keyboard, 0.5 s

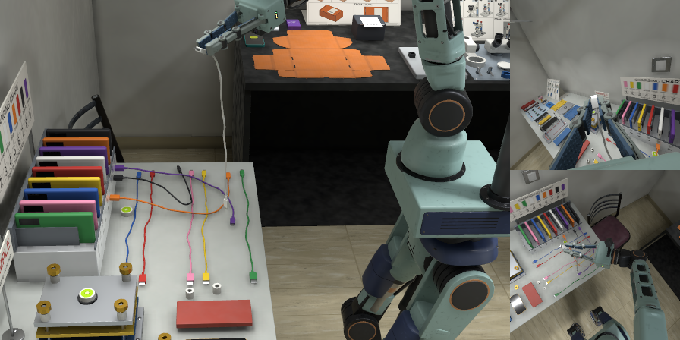R -73 550 1363, -67 27 -69, -72 0 70, 15. Base. Camera 1041, 2 53 85, 100 -4 0

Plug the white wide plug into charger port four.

> a1 w14 x15
